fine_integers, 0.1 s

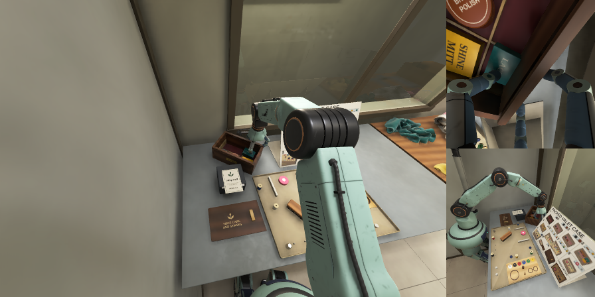R 624 92 54, 11 -4 -99, 90 -41 12, 80, tips 0 -46 146, 42 25 147, -42 25 147. Base. Camera 50 217 665, 66 6 -75, 9 -100 0
62444,9194,5353,25547,16512,1101,7971,0,-4599,14608,4228,2452,14677,-4209,2451,14667,0,0,0

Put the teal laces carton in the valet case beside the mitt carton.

62195,8873,4806,25453,16497,1083,8315,0,-5098,14696,4172,2389,14721,-4227,2457,14671,-7,-4,0
